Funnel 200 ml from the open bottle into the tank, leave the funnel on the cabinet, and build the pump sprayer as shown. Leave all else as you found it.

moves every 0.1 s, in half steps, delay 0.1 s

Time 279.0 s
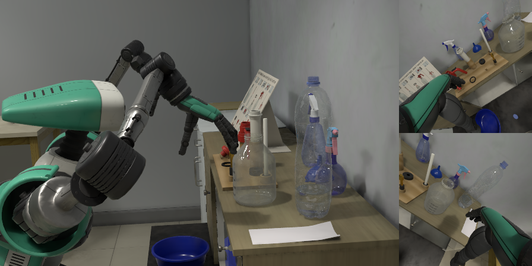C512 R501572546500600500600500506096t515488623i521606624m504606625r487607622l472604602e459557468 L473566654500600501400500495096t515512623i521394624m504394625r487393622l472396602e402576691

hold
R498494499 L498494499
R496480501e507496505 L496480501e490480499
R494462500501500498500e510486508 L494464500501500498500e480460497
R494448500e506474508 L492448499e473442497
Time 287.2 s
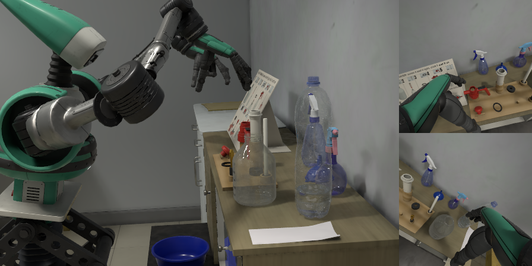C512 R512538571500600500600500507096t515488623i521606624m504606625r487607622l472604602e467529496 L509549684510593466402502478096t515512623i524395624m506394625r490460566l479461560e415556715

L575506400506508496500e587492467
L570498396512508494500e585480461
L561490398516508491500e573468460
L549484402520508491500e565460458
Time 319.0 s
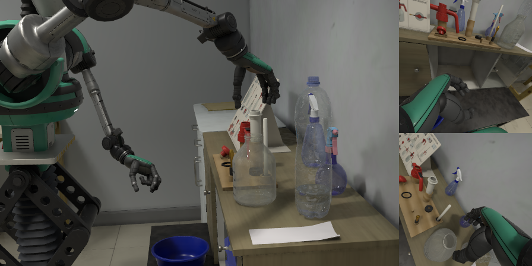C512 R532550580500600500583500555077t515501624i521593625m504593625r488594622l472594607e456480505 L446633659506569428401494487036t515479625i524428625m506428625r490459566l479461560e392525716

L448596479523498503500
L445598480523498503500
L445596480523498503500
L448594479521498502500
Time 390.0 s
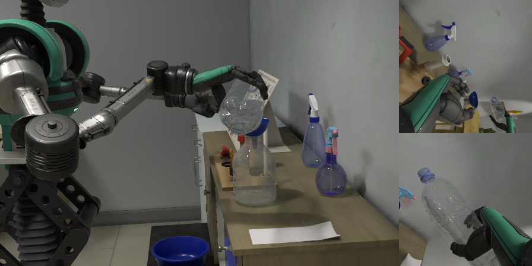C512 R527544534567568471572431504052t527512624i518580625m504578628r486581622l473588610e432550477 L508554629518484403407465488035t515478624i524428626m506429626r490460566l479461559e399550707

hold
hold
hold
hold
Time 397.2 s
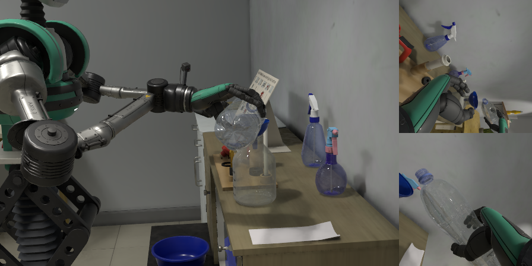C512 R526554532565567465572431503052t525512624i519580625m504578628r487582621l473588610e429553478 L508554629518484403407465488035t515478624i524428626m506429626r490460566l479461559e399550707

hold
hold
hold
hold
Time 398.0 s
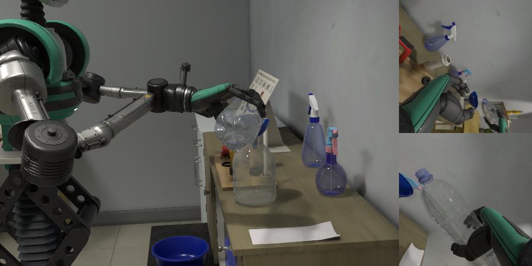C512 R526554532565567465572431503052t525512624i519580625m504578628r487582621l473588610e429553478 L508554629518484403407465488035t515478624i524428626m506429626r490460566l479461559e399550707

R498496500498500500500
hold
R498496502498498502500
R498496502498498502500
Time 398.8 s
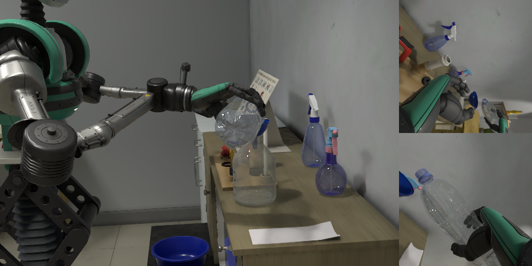C512 R526553532566566464573431505052t525512624i519580625m504578628r487582621l473588610e429553477 L508554629518484403407465488035t515478624i524428626m506429626r490460566l479461559e399550707

R498496502
R498494502498500502500
R498494500498500502500
R498496500498500500500
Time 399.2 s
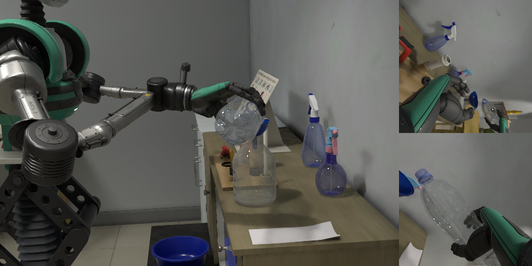C512 R526553533565566463573432506052t525512624i519580625m504578628r487582621l473588610e430553477 L508554629518484403407465488035t515478624i524428626m506429626r490460566l479461559e399550707

R498496500498500500500
hold
R500494502498500500500
hold
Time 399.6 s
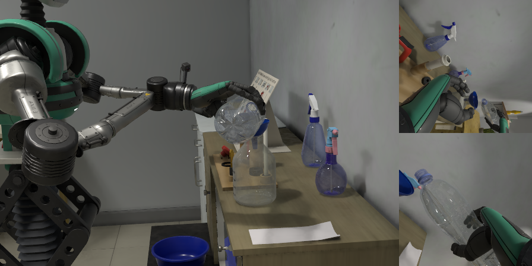C512 R526553532565566463573432507052t525512624i519580625m504578628r487582621l473588610e430552477 L508554629518484403407465488035t515478624i524428626m506429626r490460566l479461559e399550707

R498494500498500502500
hold
R498494500498500500500
hold
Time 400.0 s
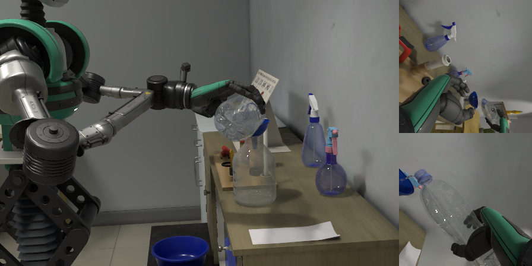C512 R526552532565566462573432508052t525512624i519580625m504578628r487582621l473588610e430552478 L508554629518484403407465488035t515478624i524428626m506429626r490460566l479461559e399550707

hold
hold
hold
hold
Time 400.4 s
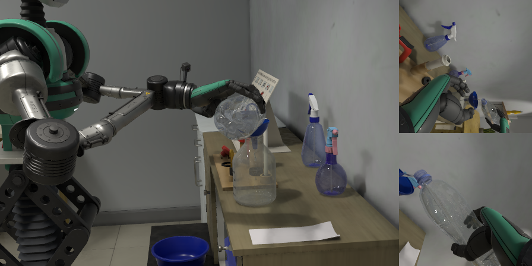C512 R526552532565565461573432509052t525512624i519580625m504578628r487582621l473588610e430552478 L508554629518484403407465488035t515478624i524428626m506429626r490460566l479461559e399550707

hold
hold
hold
hold
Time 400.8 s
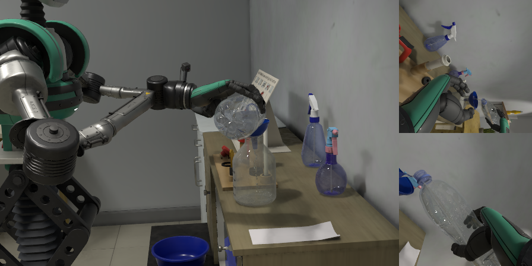C512 R526552532565565461573432509052t525512624i519580625m504578628r487582621l473588609e430552478 L508554629518484403407465488035t515478624i524428626m506429626r490460566l479461559e399550707

hold
hold
hold
hold
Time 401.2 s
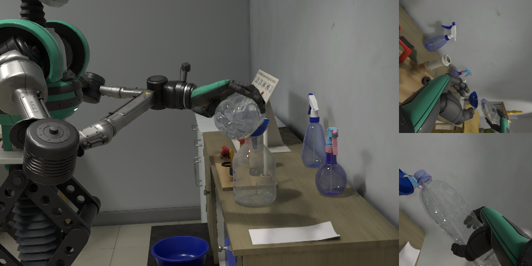C512 R526552532565565461573432509052t525512624i519580625m504578628r487582621l473588609e430552478 L508554629518484403407465488035t515478624i524428626m506429626r490460566l479461559e399550707

hold
hold
R500496502
hold
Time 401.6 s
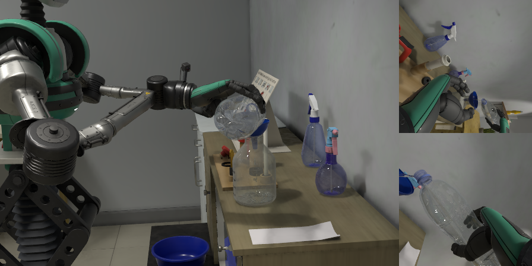C512 R526552532565565461573432509052t525512624i519580625m504578628r487582621l473588609e430552478 L508554629518484403407465488035t515478624i524428626m506429626r490460566l479461559e399550707

R498494500498500500500
R498494500
R498494500
R498494502500498502500
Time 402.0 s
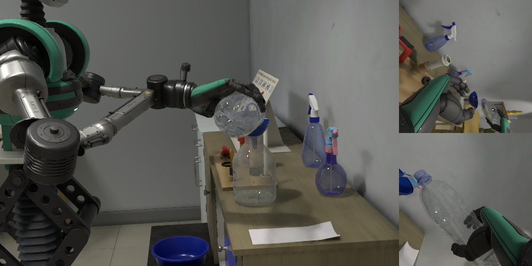C512 R526551532565565460573432509052t525512624i519580625m504578628r487582621l473588609e431552478 L508554629518484403407465488035t515478624i524428626m506429626r490460566l479461559e399550707

hold
R500494500498500500500
R500494500
hold
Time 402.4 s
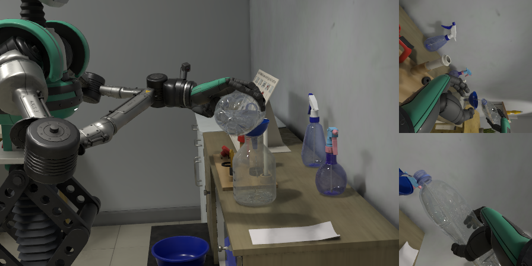C512 R526551532565564460573433511052t525512624i519580625m504578628r487582621l473588609e431552478 L508554629518484403407465488035t515478624i524428626m506429626r490460566l479461559e399550707

hold
hold
hold
hold
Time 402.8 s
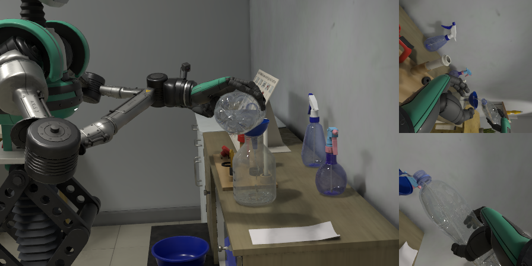C512 R526550533565564460573433511052t524512624i519580625m504578628r487582621l473588609e431552478 L508554629518484403407465488035t515478624i524428626m506429626r490460566l479461559e399550707

hold
hold
hold
hold
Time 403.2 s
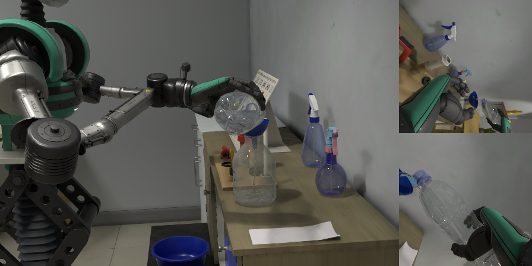C512 R526550533565564460573433511052t524512624i519580625m504578628r487582621l473588609e431552478 L508554629518484403407465488035t515478624i524428626m506429626r490460566l479461559e399550707

hold
hold
hold
hold
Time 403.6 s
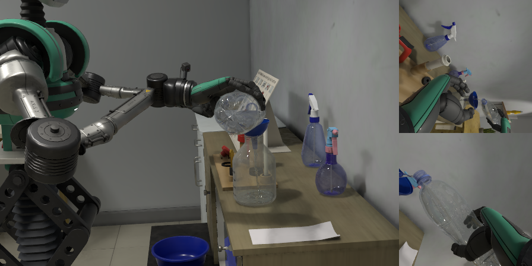C512 R526550533565564460573433511052t524512624i519580625m504578628r487582621l473588609e431552478 L508554629518484403407465488035t515478624i524428626m506429626r490460566l479461559e399550707

hold
hold
hold
hold
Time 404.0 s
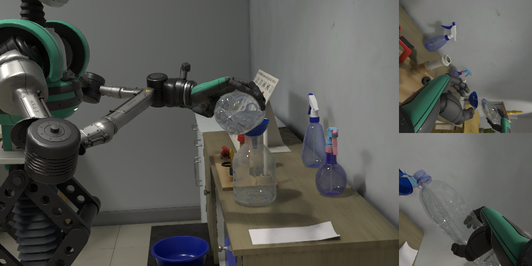C512 R526550533565564460573433511052t524512624i519580625m504578628r487582621l473588609e431552478 L508554629518484403407465488035t515478624i524428626m506429626r490460566l479461559e399550707

hold
hold
hold
R498500500502500500500
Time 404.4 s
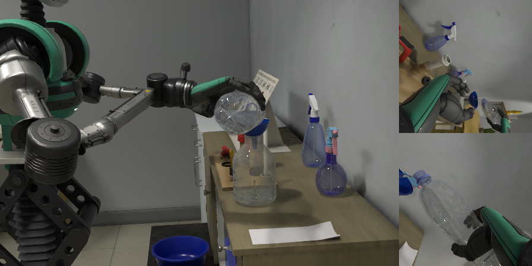C512 R526550533565564460573433511052t524512624i519580625m504578628r487582621l473588609e431552478 L508554629518484403407465488035t515478624i524428626m506429626r490460566l479461559e399550707

hold
hold
hold
hold
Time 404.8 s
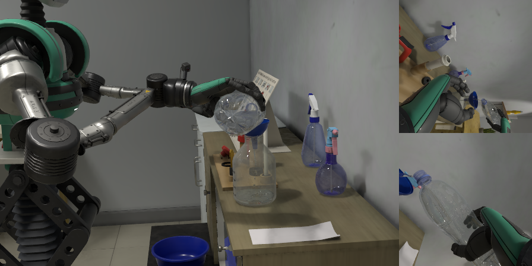C512 R526551532565565460573433510052t524512624i519580625m504578628r487582621l473588609e431552478 L508554629518484403407465488035t515478624i524428626m506429626r490460566l479461559e399550707

R500500502
R500500500502498500500
hold
R498498500
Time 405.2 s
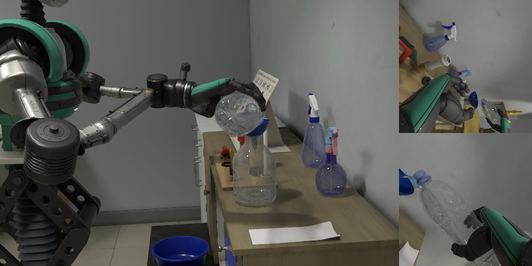C512 R526551533565565461573433511052t524512624i519580625m504578628r487582621l473588609e431552478 L508554629518484403407465488035t515478624i524428626m506429626r490460566l479461559e399550707

hold
hold
hold
hold
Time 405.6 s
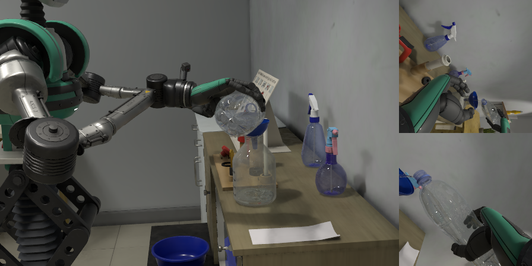C512 R526551533565565461573433511052t524512624i519580625m504578628r487582621l473588609e431552477 L508554629518484403407465488035t515478624i524428626m506429626r490460566l479461559e399550707

hold
hold
hold
hold
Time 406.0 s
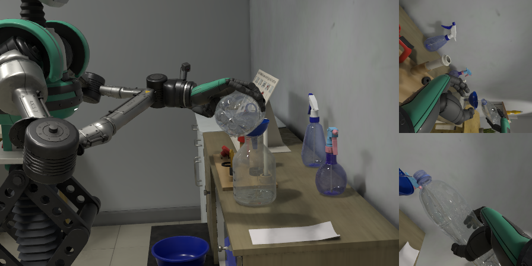C512 R526551533565565461573433511052t524512624i519580625m504578628r487582621l473588609e431552477 L508554629518484403407465488035t515478624i524428626m506429626r490460566l479461559e399550707

hold
hold
hold
hold
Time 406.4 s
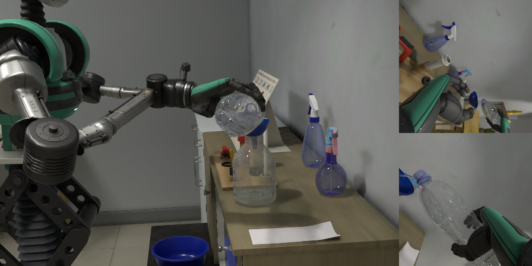C512 R526551533565565461573433511052t524512624i519580625m504578628r487582621l473588609e431552477 L508554629518484403407465488035t515478624i524428626m506429626r490460566l479461559e399550707

hold
hold
hold
hold
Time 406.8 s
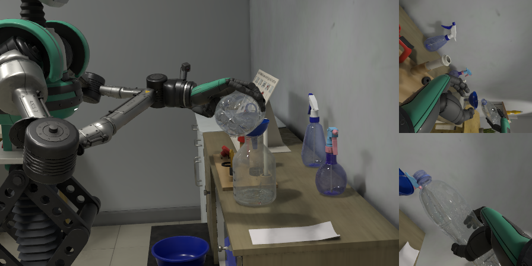C512 R526551533565565461573433511052t524512624i519580625m504578628r487582621l473588609e431552477 L508554629518484403407465488035t515478624i524428626m506429626r490460566l479461559e399550707

hold
hold
hold
hold
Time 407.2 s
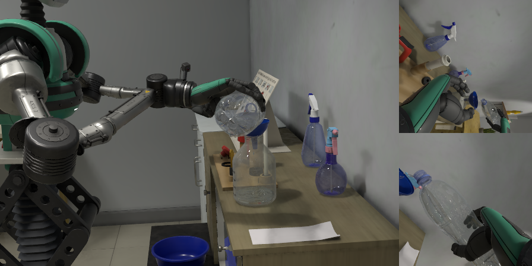C512 R526551533565565461573433511052t524512624i519580625m504578628r487582621l473588609e431552477 L508554629518484403407465488035t515478624i524428626m506429626r490460566l479461559e399550707

hold
hold
hold
hold
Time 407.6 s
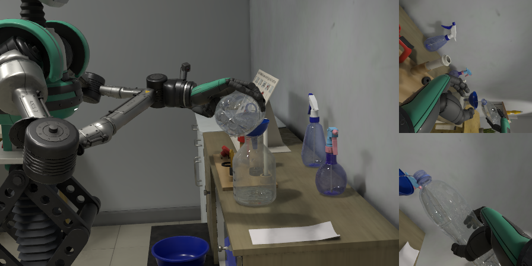C512 R526551533565565461573433511052t524512624i519580625m504578628r487582621l473588609e431552477 L508554629518484403407465488035t515478624i524428626m506429626r490460566l479461559e399550707

hold
hold
hold
hold
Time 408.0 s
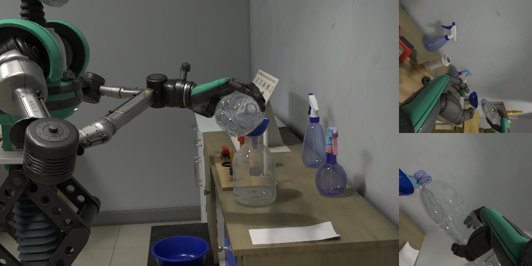C512 R526551533565565461573433511052t524512624i519580625m504578628r487582621l473588609e431552477 L508554629518484403407465488035t515478624i524428626m506429626r490460566l479461559e399550707

R500498500500500500500
hold
hold
R498496500
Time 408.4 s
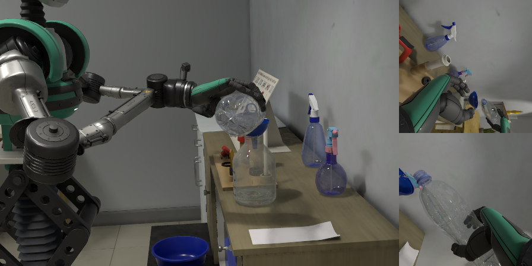C512 R526551533565565461573433511052t524512624i519580625m504578628r487582621l473588609e431552477 L508554629518484403407465488035t515478624i524428626m506429626r490460566l479461559e399550707

hold
hold
hold
hold
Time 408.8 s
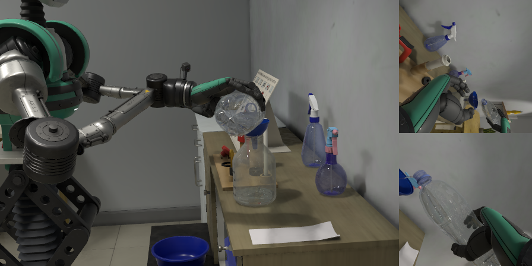C512 R526551533565565461573433511052t524512624i519580625m504578628r487582621l473588609e431552477 L508554629518484403407465488035t515478624i524428626m506429626r490460566l479461559e399550707

R500498502500500500500
hold
hold
R498498500
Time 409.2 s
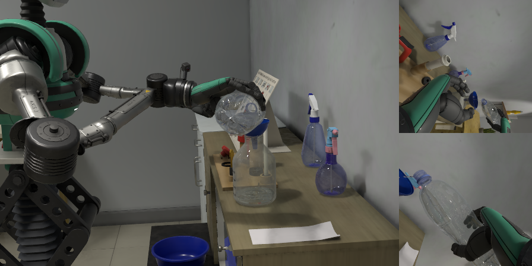C512 R526551533565565461573433511052t524512624i519580625m504578628r487582621l473588609e431552477 L508554629518484403407465488035t515478624i524428626m506429626r490460566l479461559e399550707

hold
hold
R500504500504500500500
R500508498508500498500
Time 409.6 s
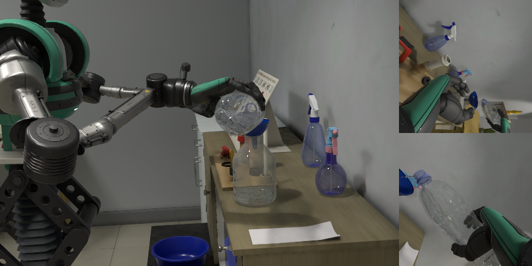C512 R526551533565565461573433511052t524512624i519580625m504578628r487582621l473588609e431552477 L508554629518484403407465488035t515478624i524428626m506429626r490460566l479461559e399550707

R498512498512500498500
R498514498514500496500
R498516498514500496500
R498514496512500498500
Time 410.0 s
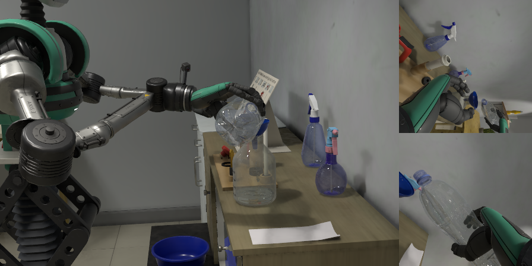C512 R526554532566567466572431505052t524512624i519580625m504578628r487582621l473588609e429552477 L508554629518484403407465488035t515478624i524428626m506429626r490460566l479461559e399550707

R498512498510500498500
R500508500508500498500e496496496
hold
hold
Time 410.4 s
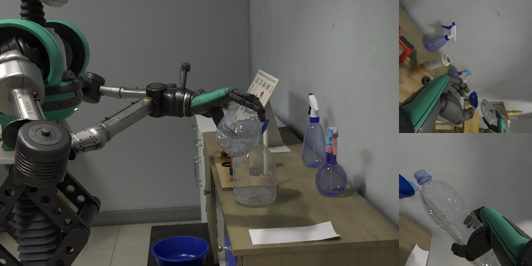C512 R526556532567568471572430501052t524512624i519580625m504578628r487582621l473588609e427553476 L508554629518484403407465488035t515478624i524428626m506429626r490460566l479461559e399550707

hold
hold
hold
hold
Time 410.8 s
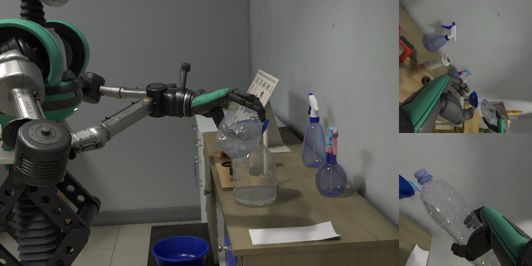C512 R526556532567568471572430500052t525512624i519580625m504578628r487582621l473588609e427552476 L508554629518484403407465488035t515478624i524428626m506429626r490460566l479461559e399550707

hold
hold
hold
hold
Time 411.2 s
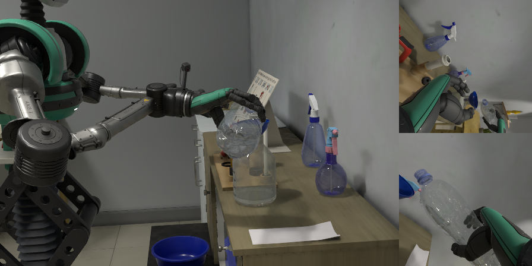C512 R526556532567568471572430500052t525512624i519580625m504578628r487582621l473588609e427552476 L508554629518484403407465488035t515478624i524428626m506429626r490460566l479461559e399550707

hold
hold
hold
hold
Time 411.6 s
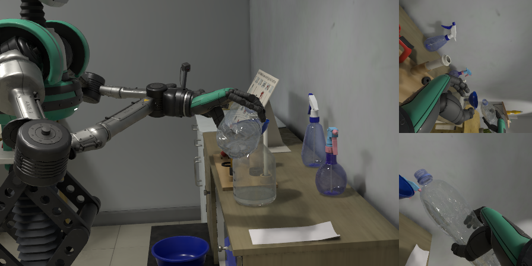C512 R526556532567568471572430500052t525512624i519580625m504578628r487582621l473588609e427552476 L508554629518484403407465488035t515478624i524428626m506429626r490460566l479461559e399550707

hold
hold
hold
hold
